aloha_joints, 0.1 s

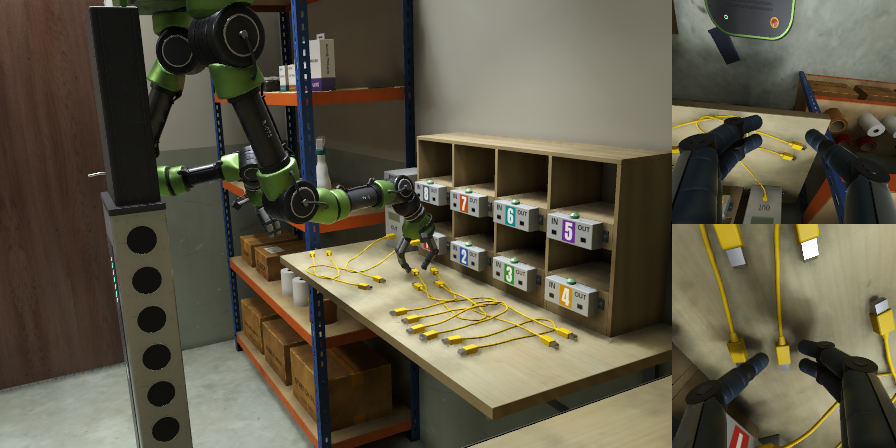R joints -16 15 77 -15 -56 -141, 606 -77 890, 0 15 -99, -96 27 4, 32, tips 0 -25 145, 12 23 146, -12 23 146. L joints -28 -35 135 -43 -104 -66, 284 218 977, 27 0 -96, 0 100 0, 46, tips 0 32 145, 12 -32 146, -12 -31 146. Torso joints 755. Base. Camera -248 -1444 1402, 40 89 -23, 91 -42 -5
[-0.480, -0.609, 2.363, -0.758, -1.820, -1.156, 0.37, 0.000, 0.032, 0.145, 0.012, -0.032, 0.146, -0.012, -0.031, 0.146, -0.273, 0.255, 1.340, -0.269, -0.973, -2.461, 0.25, 0.000, -0.025, 0.145, 0.012, 0.023, 0.146, -0.012, 0.023, 0.146, 0.755, 0.000, 0.000, 0.000]

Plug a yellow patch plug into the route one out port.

[-0.480, -0.609, 2.363, -0.758, -1.820, -1.156, 0.37, 0.000, 0.033, 0.145, 0.012, -0.032, 0.146, -0.012, -0.031, 0.146, -0.273, 0.257, 1.306, -0.276, -0.940, -2.449, 0.19, 0.000, -0.021, 0.145, 0.012, 0.018, 0.146, -0.012, 0.018, 0.146, 0.755, 0.000, 0.000, 0.000]
